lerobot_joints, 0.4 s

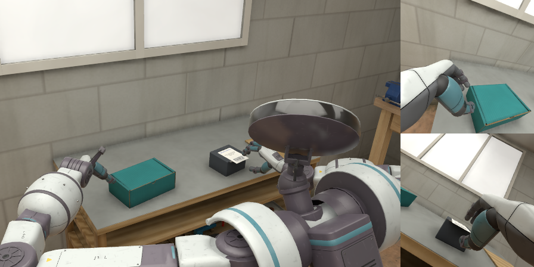R joints 42 81 -30 127 -42 -36 115, 713 -356 909, 81 14 -57, 57 8 82, 48, tips 22 23 153, 30 92 155, 5 92 154. L joints 115 65 -85 105 76 -32 71, 825 225 947, 13 -70 -70, -99 -16 -1, 45, tips 21 -25 153, 30 -91 154, 6 -90 155. Torso joints 328. Base. Camera -423 693 1784, 73 -51 -45, -55 -83 5
{"right_j1.pos": 41.5, "right_j2.pos": 81.4, "right_j3.pos": -30.3, "right_j4.pos": 127.3, "right_j5.pos": -41.8, "right_j6.pos": -35.8, "right_j7.pos": 114.7, "right_grip.pos": 40, "right_thumb_x.pos": 21.6, "right_thumb_y.pos": 23.3, "right_thumb_z.pos": 152.9, "right_index_x.pos": 29.7, "right_index_y.pos": 92.2, "right_index_z.pos": 154.5, "right_middle_x.pos": 5.4, "right_middle_y.pos": 91.5, "right_middle_z.pos": 154.4, "left_j1.pos": 115.5, "left_j2.pos": 65.5, "left_j3.pos": -85.0, "left_j4.pos": 105.4, "left_j5.pos": 76.2, "left_j6.pos": -32.2, "left_j7.pos": 70.5, "left_grip.pos": 38, "left_thumb_x.pos": 21.3, "left_thumb_y.pos": -25.4, "left_thumb_z.pos": 153.0, "left_index_x.pos": 29.9, "left_index_y.pos": -90.6, "left_index_z.pos": 154.3, "left_middle_x.pos": 5.8, "left_middle_y.pos": -90.2, "left_middle_z.pos": 154.5, "t1.pos": 327.6, "forward.pos": 0.0, "left.pos": 0.0, "turn_left.pos": 0.0}

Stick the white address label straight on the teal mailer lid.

{"right_j1.pos": 47.7, "right_j2.pos": 74.6, "right_j3.pos": -32.3, "right_j4.pos": 123.4, "right_j5.pos": -35.6, "right_j6.pos": -33.2, "right_j7.pos": 105.0, "right_grip.pos": 27, "right_thumb_x.pos": 21.7, "right_thumb_y.pos": 29.8, "right_thumb_z.pos": 153.0, "right_index_x.pos": 29.7, "right_index_y.pos": 83.2, "right_index_z.pos": 154.6, "right_middle_x.pos": 5.4, "right_middle_y.pos": 84.5, "right_middle_z.pos": 154.4, "left_j1.pos": 115.5, "left_j2.pos": 65.5, "left_j3.pos": -85.0, "left_j4.pos": 105.4, "left_j5.pos": 76.2, "left_j6.pos": -32.2, "left_j7.pos": 70.5, "left_grip.pos": 13, "left_thumb_x.pos": 21.4, "left_thumb_y.pos": -40.9, "left_thumb_z.pos": 153.0, "left_index_x.pos": 29.9, "left_index_y.pos": -76.5, "left_index_z.pos": 154.4, "left_middle_x.pos": 5.8, "left_middle_y.pos": -75.9, "left_middle_z.pos": 154.5, "t1.pos": 327.6, "forward.pos": 0.0, "left.pos": 0.0, "turn_left.pos": 0.0}
